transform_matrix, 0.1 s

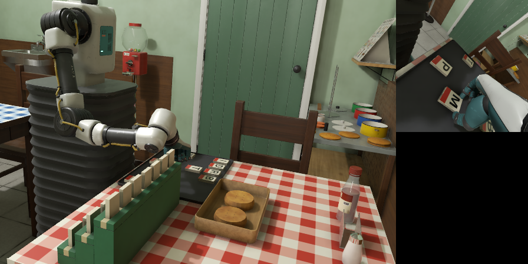R 446 -143 19, 12 2 -99, -1 100 2, 19, tips 15 21 124, 15 67 125, 6 44 72, -10 40 63, -21 39 57. Base. Camera 853 -1178 498, -29 91 -29, 94 33 7
matrix: -0.993 -0.006 0.119 0.446 -0.004 1.000 0.018 -0.143 -0.120 0.017 -0.993 0.019; gripper: 0.019; thumb: 0.015 0.021 0.124; index: 0.015 0.067 0.125; middle: 0.006 0.044 0.072; ring: -0.010 0.040 0.063; little: -0.021 0.039 0.057
base: 0.000 0.000 0.000

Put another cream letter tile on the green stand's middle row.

matrix: -0.991 -0.006 0.135 0.446 -0.003 1.000 0.029 -0.146 -0.135 0.028 -0.990 0.034; gripper: 0.004; thumb: 0.016 0.039 0.120; index: 0.017 0.052 0.121; middle: 0.006 0.044 0.069; ring: -0.010 0.040 0.061; little: -0.021 0.040 0.056
